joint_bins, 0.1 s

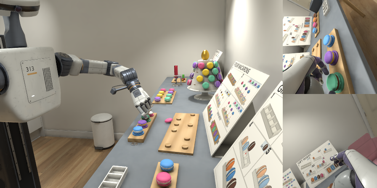R joints -7 47 76 129 -87 85 -111, 351 -447 346, 62 73 -31, 77 -63 7, 96, tips 15 -12 123, 21 106 124, 4 106 125, -13 107 122, -28 104 102. L joints 61 68 -72 124 64 -47 -18, 500 209 36, 38 14 -91, -34 94 0, 24, tips 16 -20 107, 17 -73 108, 6 -44 66, -10 -43 58, -22 -41 52. Torso joints 598. Base. Camera 725 -673 377, -26 94 -24, 97 25 -7

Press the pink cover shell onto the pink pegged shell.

128 128 128 128 128 128 128 255 128 128 128 128 128 128 128 128 128 128 128 128 128 128 128 128 128 128 128 129 128 128 69 128 130 128 128 125 128 128 128 129 128 128 129 128 128 129 128 128 128 128
